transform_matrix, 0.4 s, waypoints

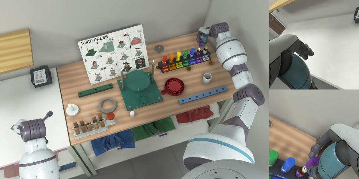R 243 -1083 157, 0 0 -100, 57 -82 0, 17, tips 21 39 152, 33 76 154, 9 76 154. L 808 -33 291, 0 0 -100, -100 0 0, 119, tips 21 14 152, 30 -130 154, 6 -130 154. Base. Camera 157 163 1406, 23 -48 -84, -91 -41 -1
right matrix: 0.819 0.573 0.004 0.243 0.573 -0.819 0.002 -1.083 0.004 0.001 -1.000 0.157; gripper: 0.017; thumb: 0.021 0.039 0.152; index: 0.033 0.076 0.154; middle: 0.009 0.076 0.154
left matrix: 0.000 -1.000 0.000 0.808 -1.000 0.000 0.000 -0.033 0.000 0.000 -1.000 0.291; gripper: 0.119; thumb: 0.021 0.014 0.152; index: 0.030 -0.130 0.154; middle: 0.006 -0.130 0.154
base: 0.000 0.000 0.000

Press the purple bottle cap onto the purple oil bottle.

right matrix: 0.815 0.579 0.006 0.243 0.579 -0.815 -0.001 -1.083 0.005 0.004 -1.000 0.122; gripper: 0.002; thumb: 0.023 0.058 0.146; index: 0.032 0.066 0.151; middle: 0.009 0.066 0.150
left matrix: 0.000 -1.000 0.000 0.808 -1.000 0.000 0.000 -0.034 0.000 0.000 -1.000 0.291; thumb: 0.021 0.013 0.152
base: 0.000 0.001 0.001
